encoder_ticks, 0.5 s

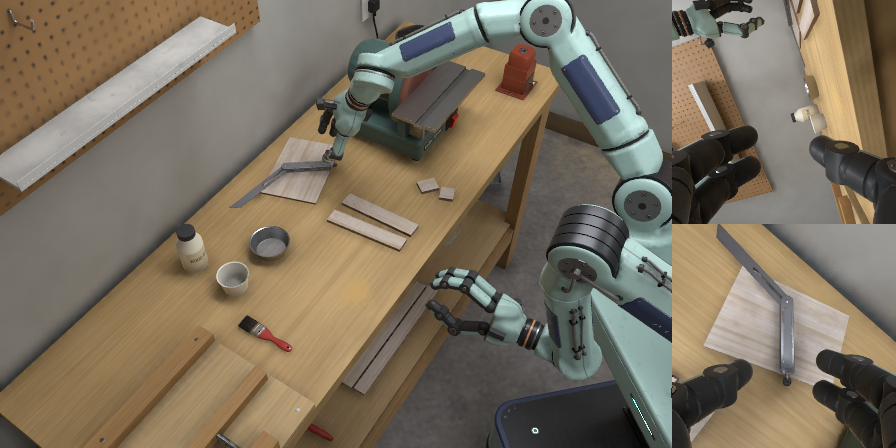R joints 40 27 16 86 -61 44 87, 643 -645 129, 35 -31 -88, -20 -95 25, 56, tips 0 -40 177, 15 38 178, -15 38 178. L joints -43 68 -8 138 49 -133 27, 497 -168 96, 77 -64 4, 19 17 -97, 45, tips 0 34 176, 15 -33 178, -15 -33 178. Torso joints 513. Camera 804 593 1227, -9 -66 -75, -98 18 -4
2507,2356,2232,3032,1356,2549,3043,56,0,-40,177,15,38,178,-15,38,178,1560,2824,1955,3618,2605,531,2355,45,0,34,176,15,-33,178,-15,-33,178,513

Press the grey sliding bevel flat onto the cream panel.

done
